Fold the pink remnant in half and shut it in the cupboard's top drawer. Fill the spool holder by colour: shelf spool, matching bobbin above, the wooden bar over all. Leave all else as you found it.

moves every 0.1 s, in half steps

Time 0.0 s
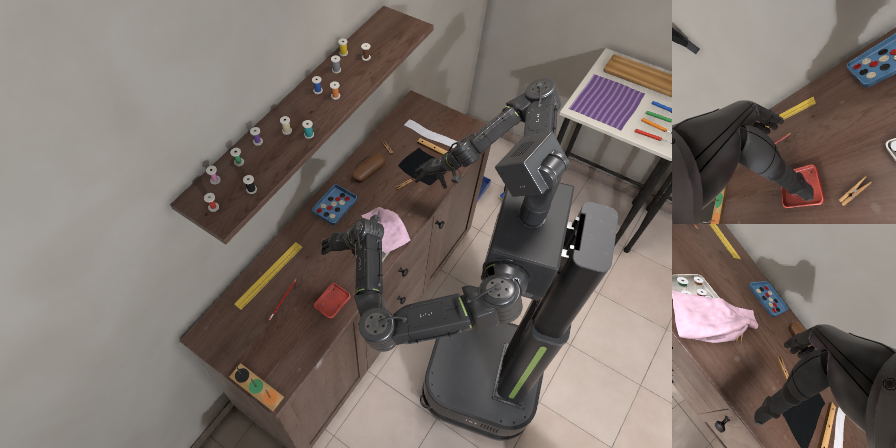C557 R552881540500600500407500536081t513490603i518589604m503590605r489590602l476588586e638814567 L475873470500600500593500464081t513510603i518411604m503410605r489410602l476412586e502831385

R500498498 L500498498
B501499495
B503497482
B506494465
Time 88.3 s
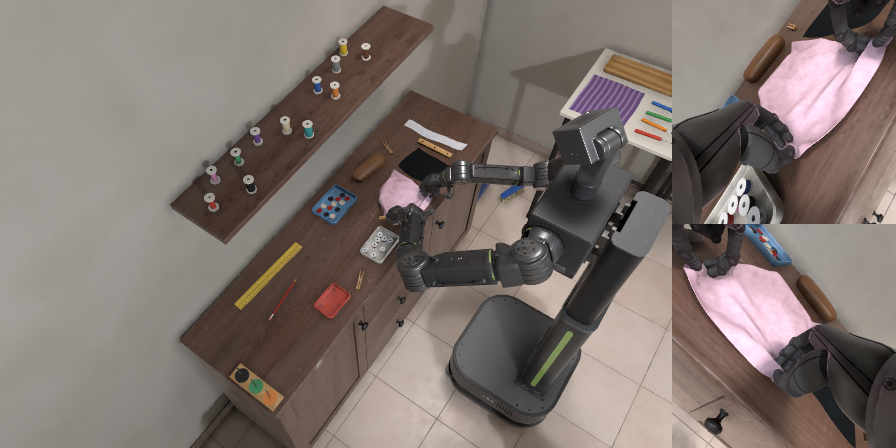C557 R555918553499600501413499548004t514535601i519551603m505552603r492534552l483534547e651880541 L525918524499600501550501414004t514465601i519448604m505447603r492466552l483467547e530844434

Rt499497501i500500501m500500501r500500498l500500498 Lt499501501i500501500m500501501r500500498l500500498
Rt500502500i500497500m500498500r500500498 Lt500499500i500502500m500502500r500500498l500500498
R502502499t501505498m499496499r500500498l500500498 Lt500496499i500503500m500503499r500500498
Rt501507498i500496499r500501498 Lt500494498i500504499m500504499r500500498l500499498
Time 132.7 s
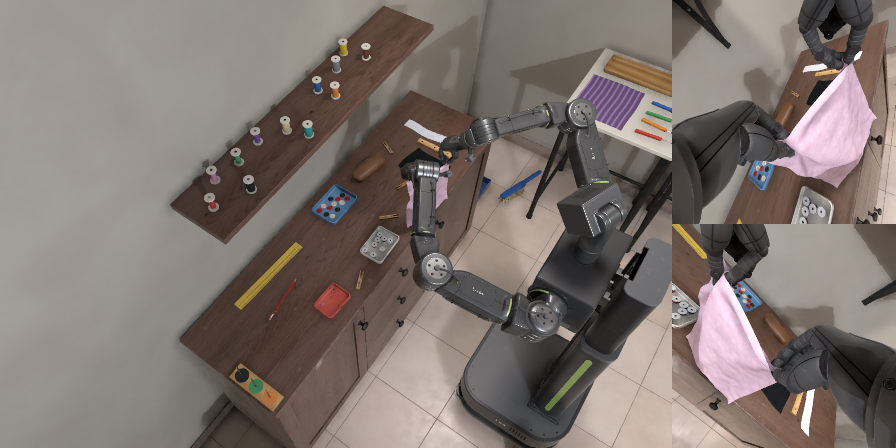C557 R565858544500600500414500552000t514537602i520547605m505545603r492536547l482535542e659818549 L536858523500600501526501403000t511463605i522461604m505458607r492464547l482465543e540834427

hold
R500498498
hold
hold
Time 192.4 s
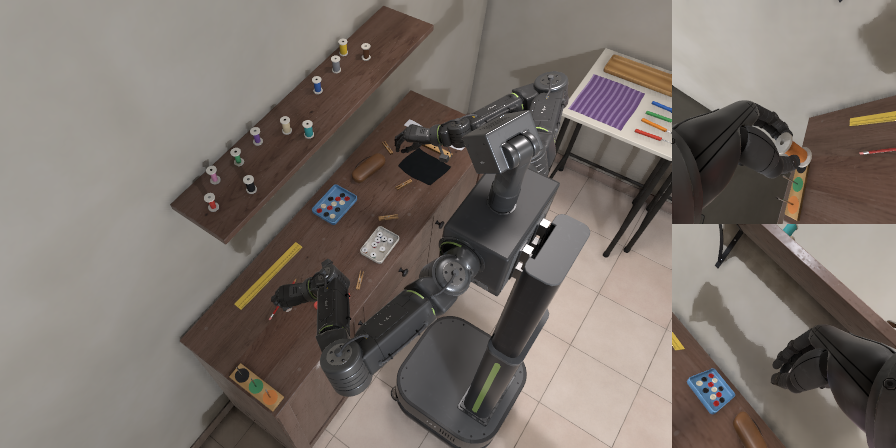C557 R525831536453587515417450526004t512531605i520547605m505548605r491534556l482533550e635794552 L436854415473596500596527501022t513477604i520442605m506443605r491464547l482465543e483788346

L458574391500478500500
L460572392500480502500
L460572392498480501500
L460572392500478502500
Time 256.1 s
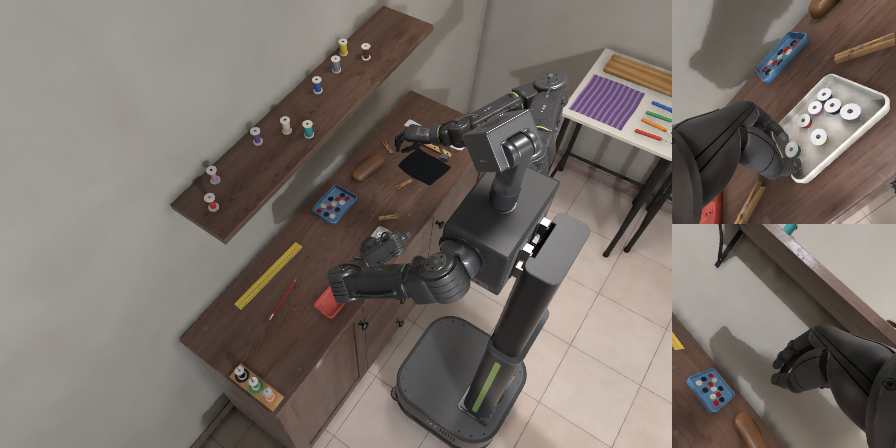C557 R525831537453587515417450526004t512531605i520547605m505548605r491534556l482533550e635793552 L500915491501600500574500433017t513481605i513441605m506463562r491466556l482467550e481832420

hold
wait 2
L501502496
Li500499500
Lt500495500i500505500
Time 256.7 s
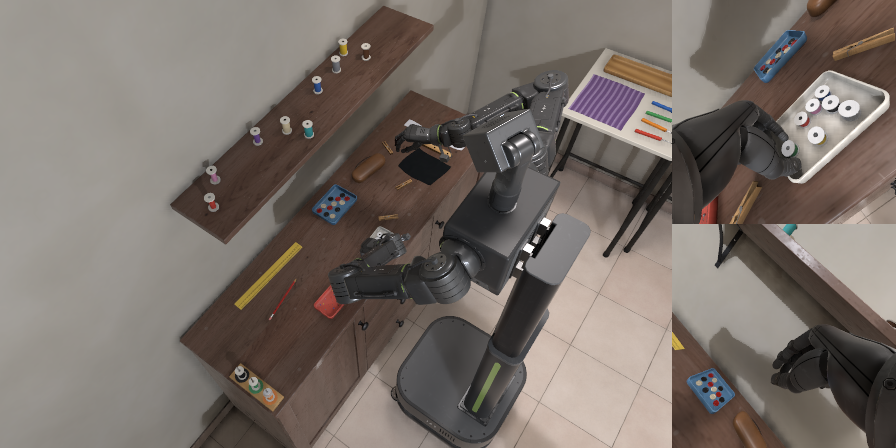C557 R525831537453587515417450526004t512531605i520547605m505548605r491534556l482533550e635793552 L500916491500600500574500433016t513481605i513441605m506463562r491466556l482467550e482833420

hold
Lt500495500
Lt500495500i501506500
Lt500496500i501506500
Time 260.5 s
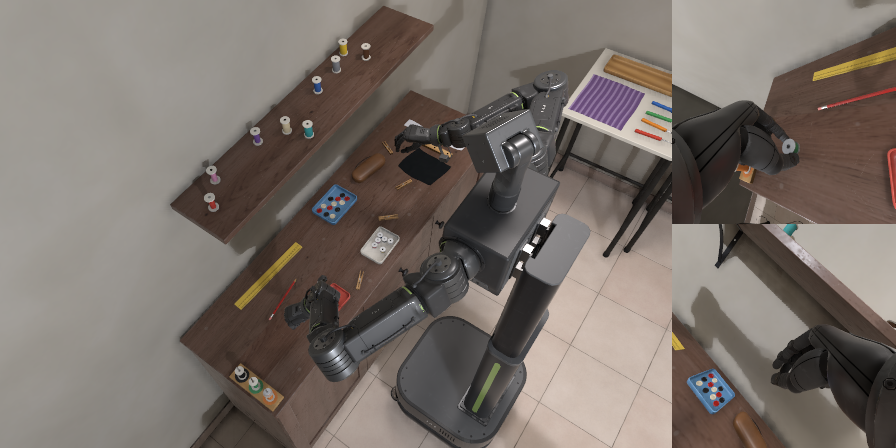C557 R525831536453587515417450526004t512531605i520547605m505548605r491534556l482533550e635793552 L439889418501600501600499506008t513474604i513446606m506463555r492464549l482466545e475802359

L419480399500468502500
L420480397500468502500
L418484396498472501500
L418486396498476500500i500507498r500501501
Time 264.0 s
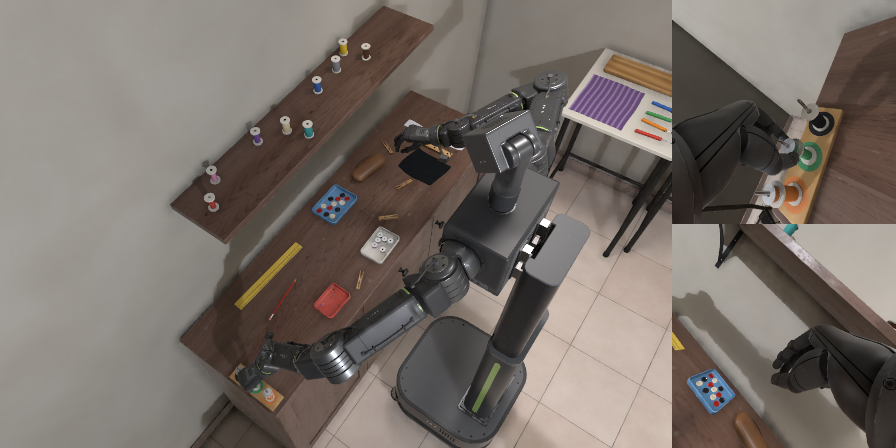C557 R525831536453587515417450526004t512531605i520547605m505548605r491534556l482533550e635793552 L407903378500600502595500531007t514474604i513445605m506463555r491465550l482466545e476805359

Lt501491498i502511497m500499498
Lt501490497i502512496r500499498l500499498
Lt500495499i500506499r500500499l500500499
Lt500501500i499500500m500500501r500500501l500501501
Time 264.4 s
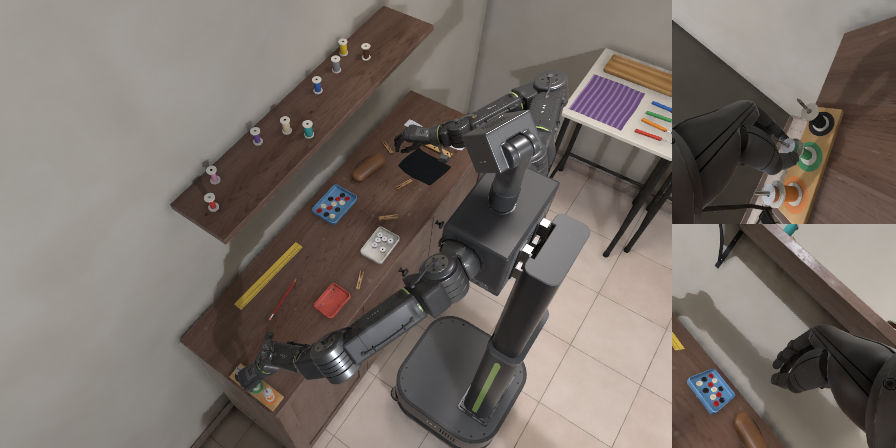C557 R525831536453587515417450526004t512531605i520547605m505548605r491534556l482533550e635793552 L407903378500600502595500531007t513473604i512445606m506462554r492464548l482465543e476805359

L502498500i500499500
Lt500502500i500499500
Lt500502500i500498500
Lt500503500i500497500
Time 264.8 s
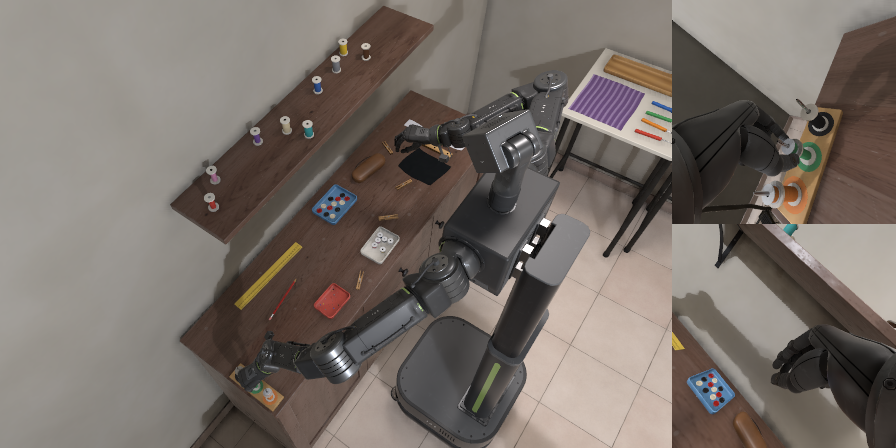C557 R525831536453587515417450526004t512531605i520547605m505548605r491534556l482533550e635793552 L407903378500600502595500531011t513476604i512443606m506462555r492465549l482466545e476805359

Lt500503500i500497500
Lt500504500m500501503r500500502l500500501
Lm500501505r500500503l501501502
Lm499501506r500501505l501502503
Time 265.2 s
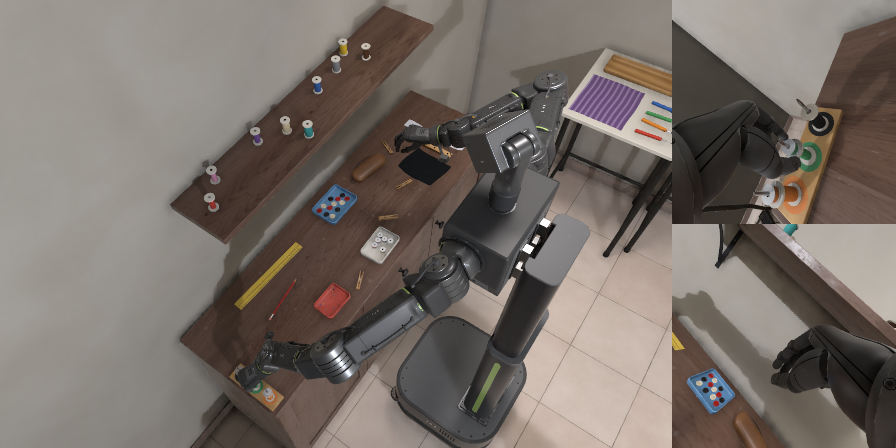C557 R525831536453587515417450526004t512531605i520547605m505548605r491534556l482533550e635793552 L407903378500600502595500531015t513480604i512440606m506463558r492465551l482467546e476805359

Lt500502500
Lt500501500r500501503l500500501
Lm500500502l500500501
Ll500500501
hold
Ll500500501
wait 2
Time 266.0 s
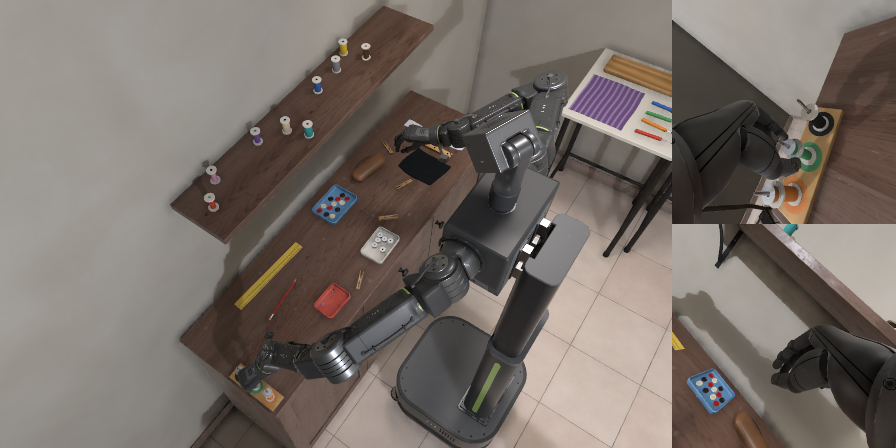C557 R525831536453587515417450526004t512531605i520547605m505548605r491534556l482533550e635793552 L406903378500600502595500531016t513481604i512440606m505464562r492466555l482468549e476805359

L502466500l500499501
L503434503500502500500
L518414519500508500500
L535416541500518500500
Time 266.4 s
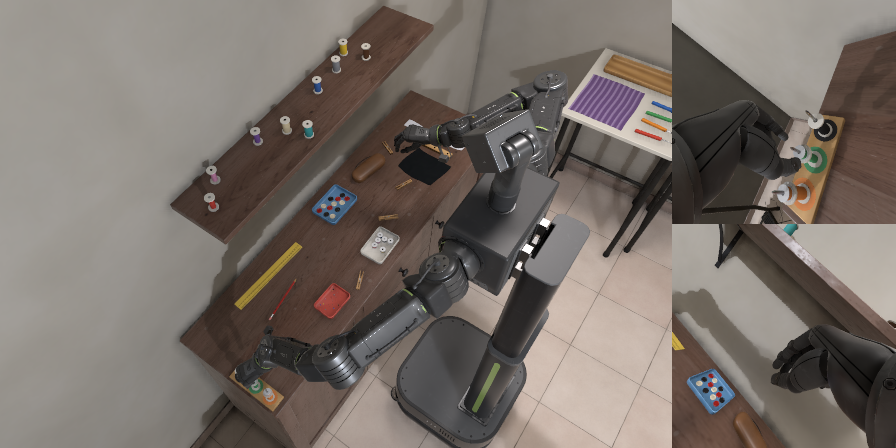C557 R525831536453587515417450526004t512531605i520547605m505548605r491534556l482533550e635793552 L408893380500600502596500529016t513481604i512440606m505464562r492466555l482467550e478801354

L556442569500530500500
L572470589500540500500
L581492599500546500500
L586500605500548498500
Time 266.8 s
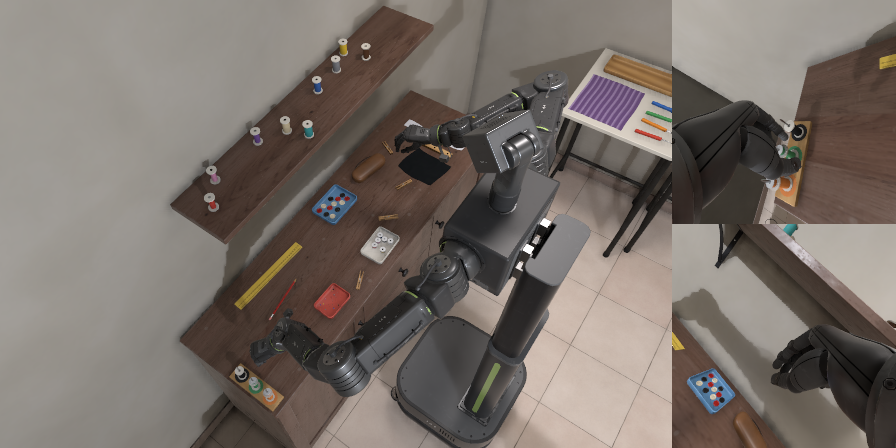C557 R525831536453587515417450526004t512531605i520547605m505548605r491534556l482533550e635793552 L419888394499600501600500507016t513481604i512440606m505464562r492466555l482467550e481797349

L586502605500548498500e494500507
L586502607502548499500
L588502607502548500500
L588502607502550500500
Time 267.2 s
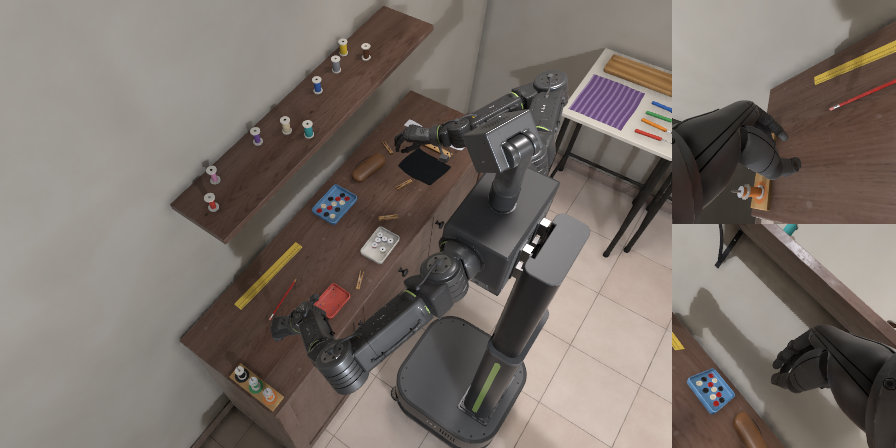C557 R525831536453587515417450526004t512531605i520547605m505548605r491534556l482533550e635793552 L434888412500600501598500479016t513481604i512440606m505464562r492466555l482467550e480798350

L588502607500550500500
L586502605500548498500
L586502605500548498500e473516543
L584502604500548500500e473518547
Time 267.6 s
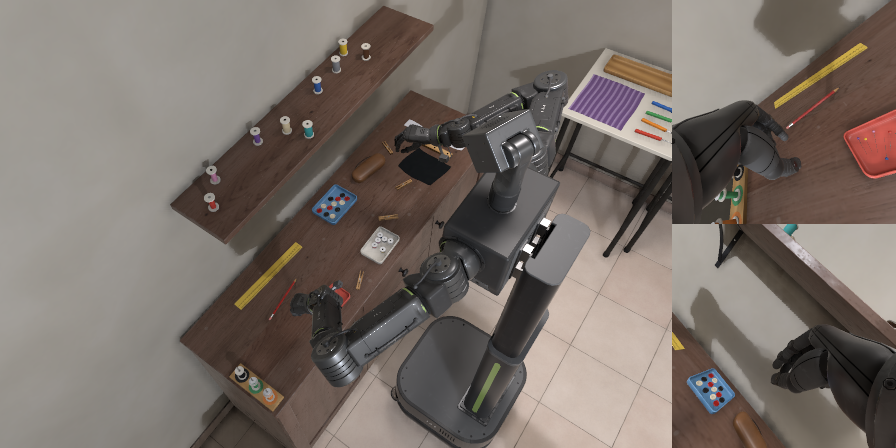C557 R525831536453587515417450526004t512531605i520547605m505548605r491534556l482533550e635793552 L448888430500600501588500452016t513481604i512440606m505464562r492466555l482467550e477801356

L584502604502548500500e470518557
L584502604500548500500
L586502605500548500500
L584502604500548500500
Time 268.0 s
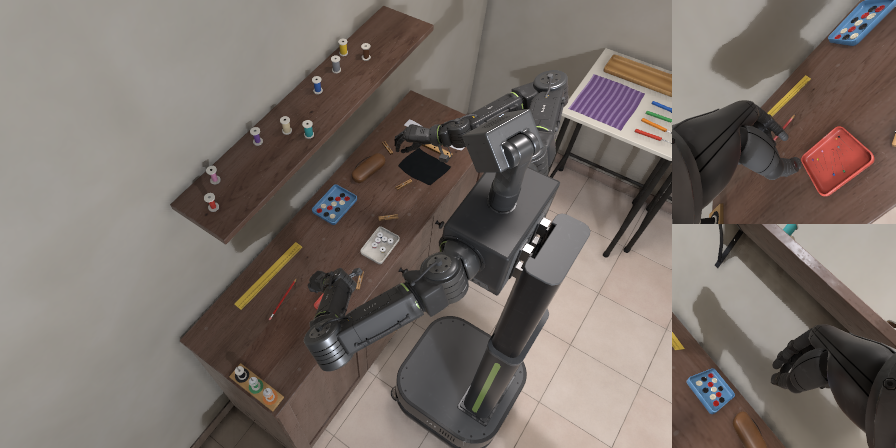C557 R525831536453587515417450526004t512531605i520547605m505548605r491534556l482533550e635793552 L462889448500600500571500430016t513481604i512440606m505464562r492466555l482467550e472804366

L584502604502546499500e473522580
L584500604502546499500e475520587
L585500602500548500500e478516595
L585502602500548500500e482516601
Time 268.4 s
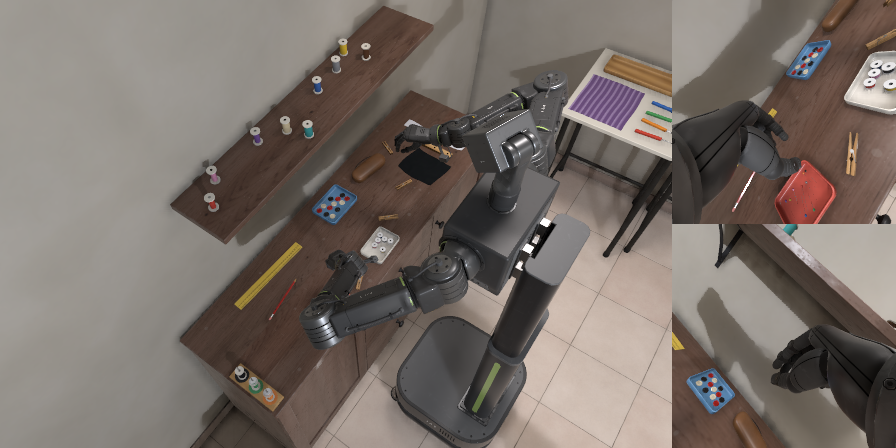C557 R525831536453587515417450526004t512531605i520547605m505548605r491534556l482533550e635793552 L477890465500600500549500413016t513481604i512440606m505464562r492466555l482467550e468808380

L583506600500548500500e486512604
L580510597502548500500e492510605
L575514592502548500500
L572518587500546500500
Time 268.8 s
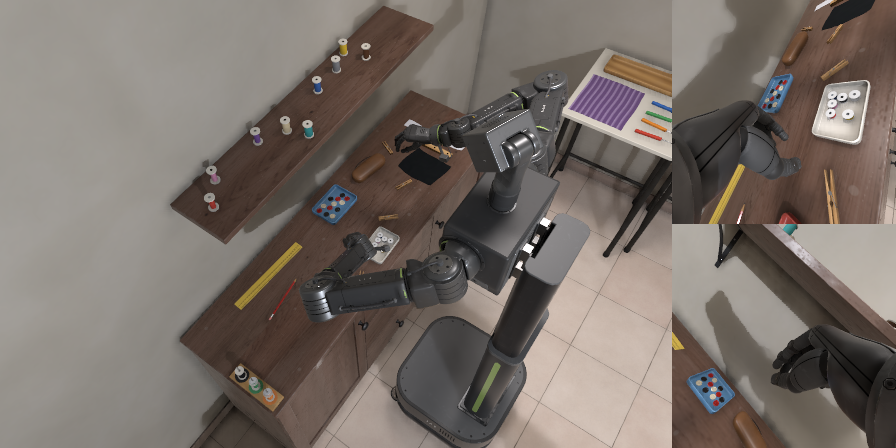C557 R525831537453587515417450526004t512531605i520547605m505548605r491534556l482533550e635793552 L490892482500600500522500403016t513481604i512440606m505464562r492466555l482467550e466810398

L569522584500546500500
L568526580500548500500
L566528579502548500500e523496612
L562532576502548500500
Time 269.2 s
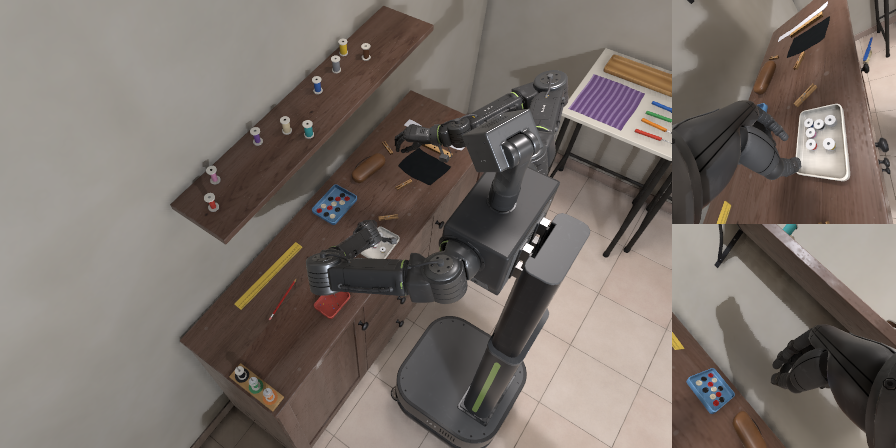C557 R525831537453587515417450526004t512531605i520547605m505548605r491534556l482533550e635793552 L501897496500600500495500400016t513481604i512440606m505464562r492466555l482467550e469811416

L561540574502546500500
L556548567500542500500
L540554547500530500500e546524575
L523556526e536540537
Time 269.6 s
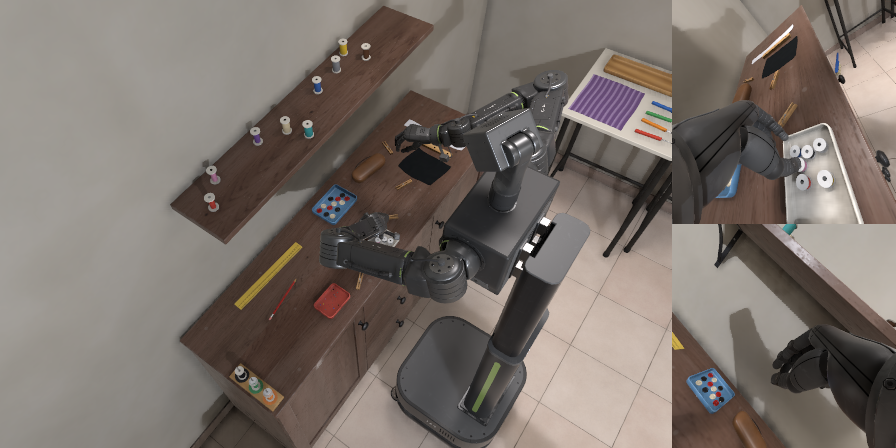C557 R525832537453587515417450526004t512531605i520547605m505548605r491534556l482533550e635793552 L510905507500600499472499404016t513481604i512440606m505464562r492466555l482467550e476811434

L510540509502506500500
L502522499
hold
hold
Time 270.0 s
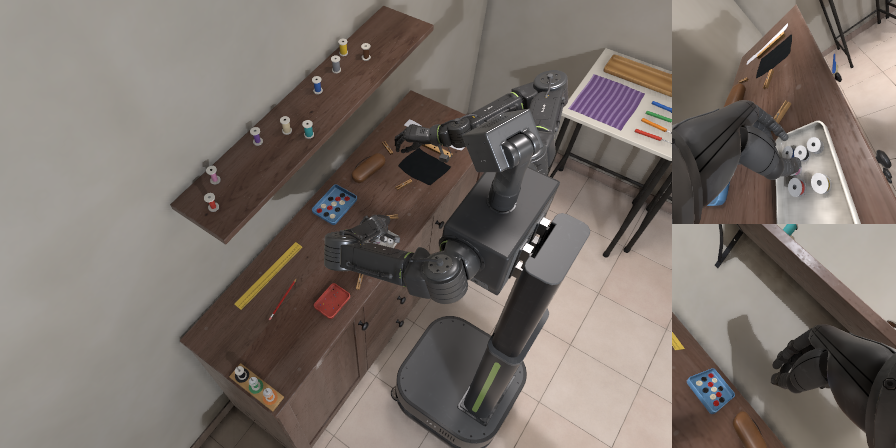C557 R525831536453587515417450526004t512531605i520547605m505548605r491534556l482533550e635793552 L510909507500600500471500404016t513481604i512440606m505464562r492466555l482467550e479816435

hold
hold
hold
hold
L499498496
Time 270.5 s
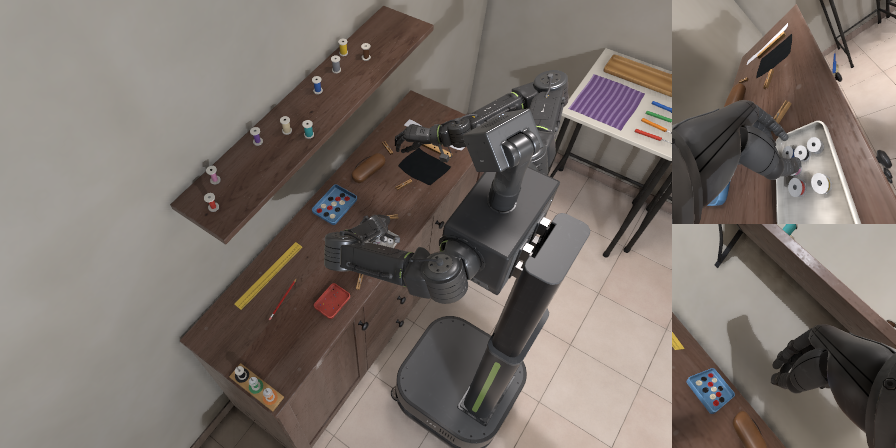C557 R525831537453587515417450526004t512531605i520547605m505548605r491534556l482533550e635793552 L510909507500600500471500404016t513481604i512440606m505464562r492466555l482467550e479816435

hold
hold
hold
L503512495500502498500
L506524493e510526494
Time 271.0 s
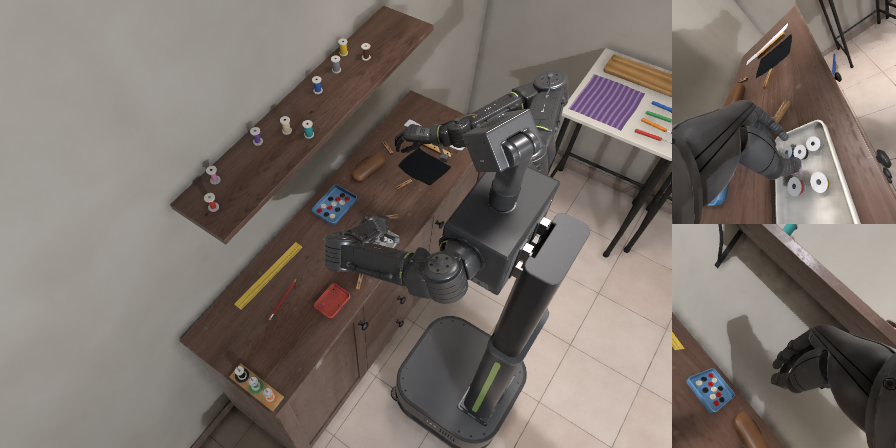C557 R525831537453587515417450526004t512531605i520547605m505548605r491534556l482533550e635793552 L510910507500600500471500404016t513481604i512440606m505464562r492466555l482467550e479816435

L506530493
L503528495
L501524496
L500520498
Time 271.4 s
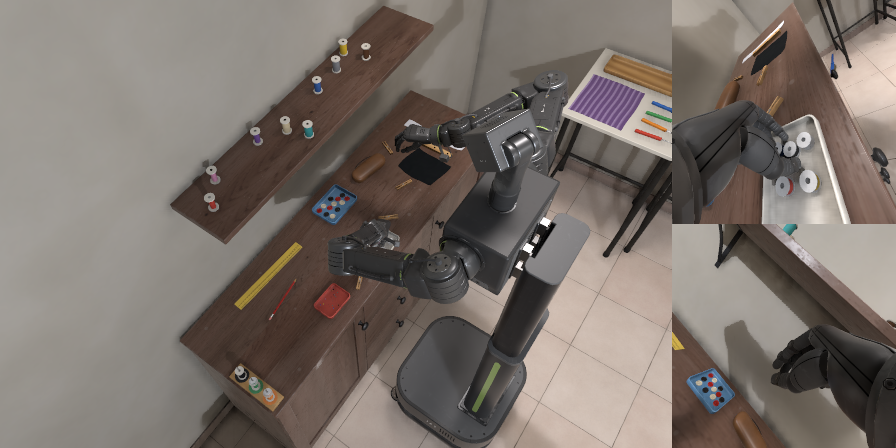C557 R525831537453587515417450526004t512531605i520547605m505548605r491534556l482533550e635793552 L511915507501600500470500405016t513481604i512440606m505464562r492466555l482467550e481821434

L500514498
hold
hold
hold
Lt500495500i500506500
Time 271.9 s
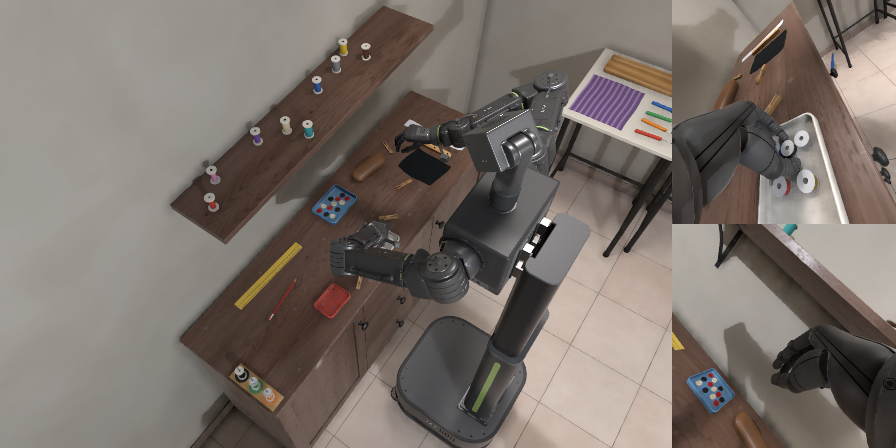C557 R525831537453587515417450526004t512531605i520547605m505548605r491534556l482533550e635793552 L511916507501600500470501405016t513481604i512440606m505464562r492466555l482467550e482822434

Lt500490500
Lt500495500i501507499
Lt500497500i501508499
Li501504499
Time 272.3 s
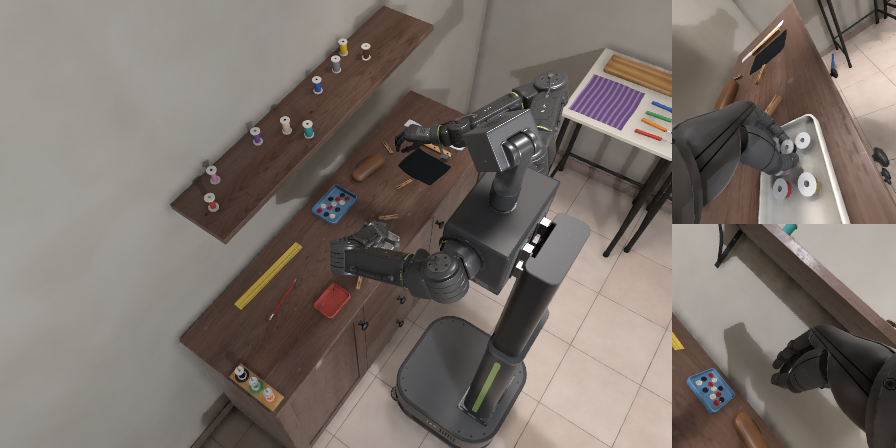C557 R525832537453587515417450526004t512531605i520547605m505548605r491534556l482533550e635793552 L511916507501600500470501405008t513475604i513444606m505464562r492466555l482467550e482822434

Lt501495499i501507499m500500499l500500499
Lt501490497i501510497m500500497r500500497l501500498
Lt501488496i502512496
Lm500500497l501500498
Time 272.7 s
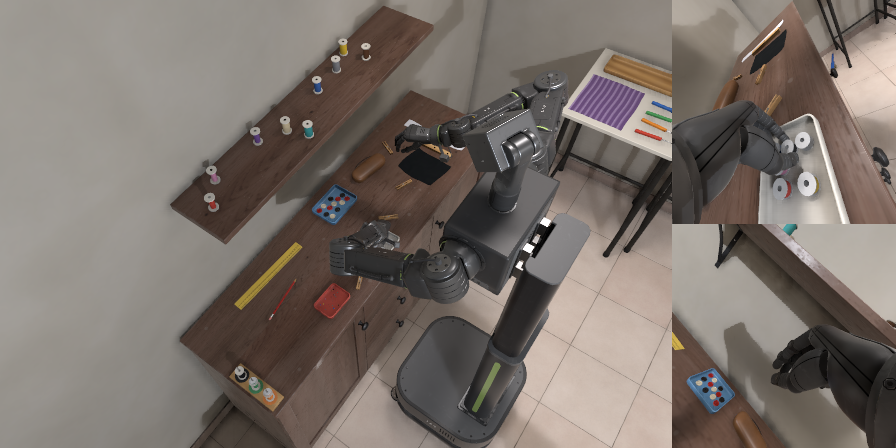C557 R525831537453587515417450526004t512531605i520547605m505548605r491534556l482533550e635793552 L511916507501600500470501405006t513473604i513446605m505464560r492466553l482467548e482822434

Li502512497m500500497r500500498l501500498
Lt501489497r500500498
Lm500500497r500500498l500500498
hold
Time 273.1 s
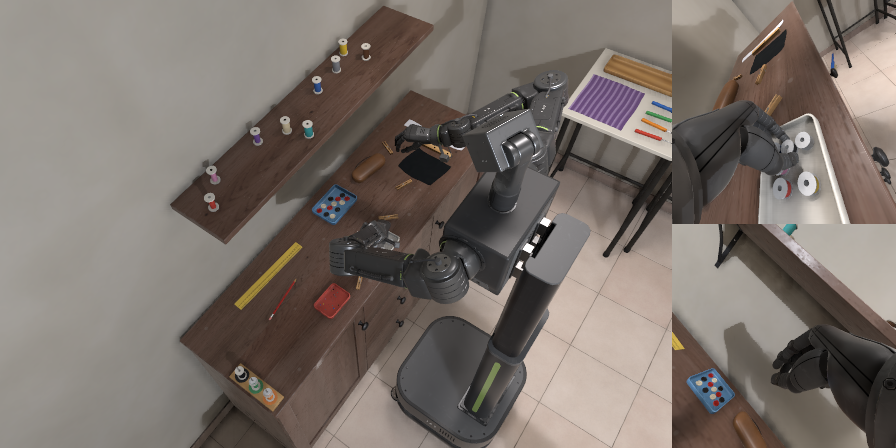C557 R525831537453587515417450526004t512531605i520547605m505548605r491534556l482533550e635793552 L511916507501600500470501405006t513473604i513446606m505463557r492466551l483467546e482822434

Lm500500497r500500498l500500498
L501498496
L501474496
L497446495500498500500m500499498r500499498l500499499
L489420485500492500500e462466462
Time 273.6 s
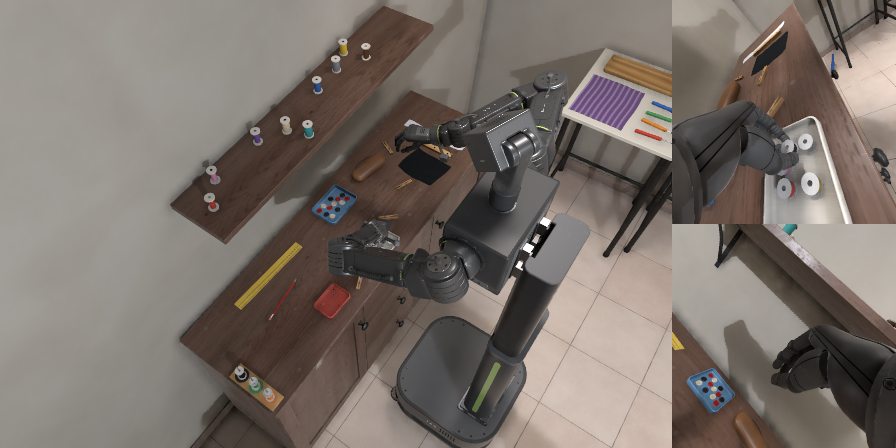C557 R525832537453587515417450526004t512531605i520547605m505548605r491534556l482533550e635793552 L511913507501600500471500404006t513473604i513446606m505463554r492466549l482467544e480820433

L474414469500484500500
L457432449500474500500
L439454434500464500500
L430474424500456500500r499499499l500499499
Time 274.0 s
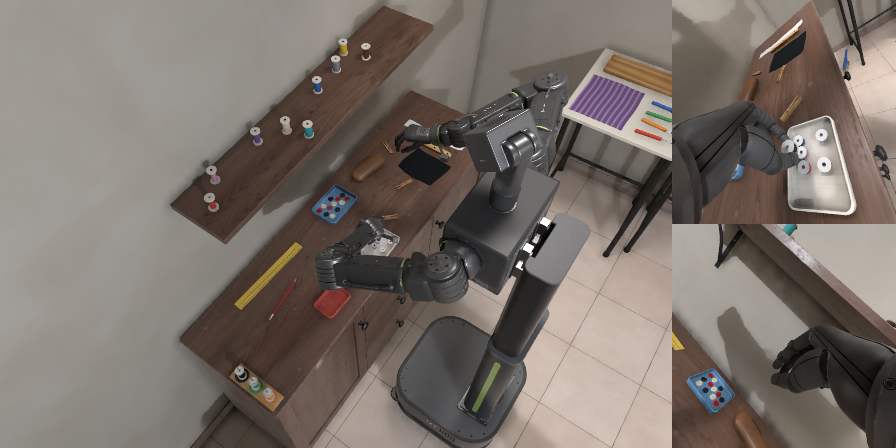C557 R525831537452587515417450526004t512531605i520547605m505548605r491534556l482533550e635793552 L505901500500600500483500401007t513473604i513446606m505462553r492465548l482466544e472817420

L425484419500452500500
L425486419500452500500
L423488416500452500500e493502400
L423488416500452500500
